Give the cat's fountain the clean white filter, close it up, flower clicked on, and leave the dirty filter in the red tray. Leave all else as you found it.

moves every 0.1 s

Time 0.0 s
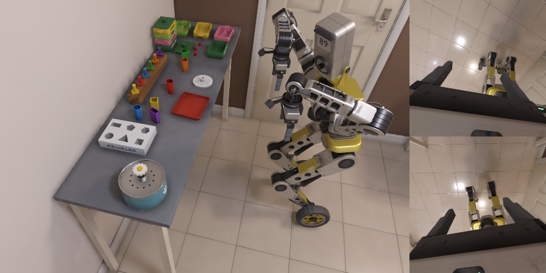C547 R580718539500600500504500600110e593676609 L576715459500600500504500600110e640677432

hold
R500498500 L500498500
R500493500e500493500 L500493500e500493500
R500486500e500485500 L500486500e500485500
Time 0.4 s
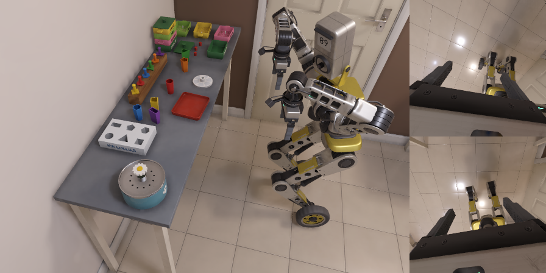C547 R580716539500600500504500600110e593675609 L576713459500600500504500600110e640676432

R500480500e500480500 L500480500e500480500
R500476500e501479499 L500476500e500478501
R500476500e501479499 L500476500e500478501
R500477500e500479499 L500477500e500479501
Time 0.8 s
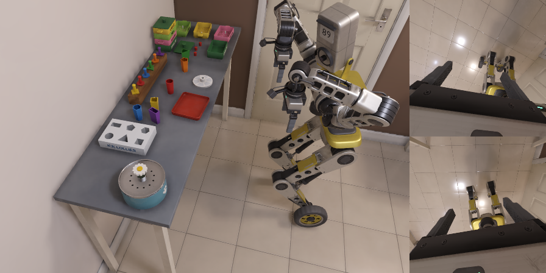C547 R580705539500600500504500600110e593665608 L576702459500600500504500600110e640667432

R500479500e500480500 L500479500e500480500
R500481500e500480500 L500481500e500480500
R500481500e500480500 L500481500e500480499
R500480500e500480500 L500480500e500480500
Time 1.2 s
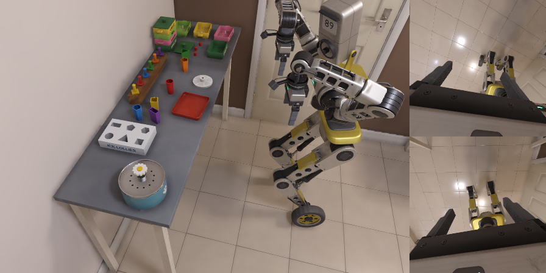C547 R580696539500600500504500600110e593656608 L576693459500600500504500600110e640658432

R500481500e500481500 L500481500e500481500
R500481500e500481500 L500481500e500481500
R500481500e500481500 L500481500e500481499
R500481500e500481500 L500482500e500481499
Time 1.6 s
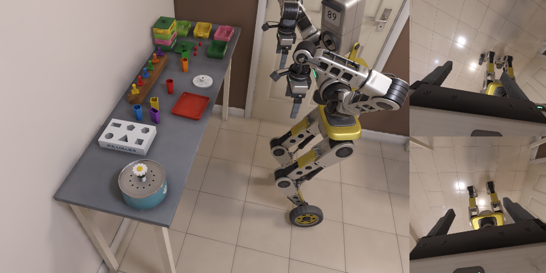C547 R580687539500600500504500600110e593648608 L576685459500600500504500600110e640649432

R500485500e499481501 L500485500e500482499
R500491500e498485501 L500490500e501486498
hold
hold
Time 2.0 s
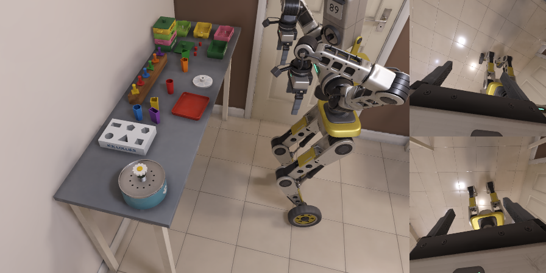C547 R580684539500600500504500600110e593642609 L576681459500600500504500600110e640643432

L500500500
hold
hold
B500500502
B500500508
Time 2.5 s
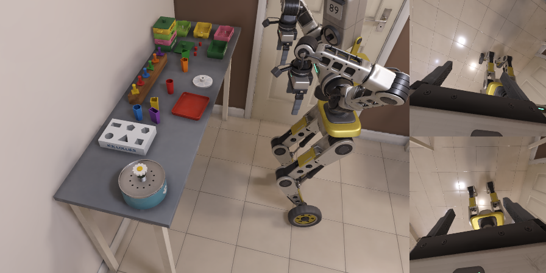C547 R580684539500600500504500600110e593642609 L576681459500600500503500600110e640644432

B500500517
B500500527
B500500537
R500500499 L501500499 B500500547
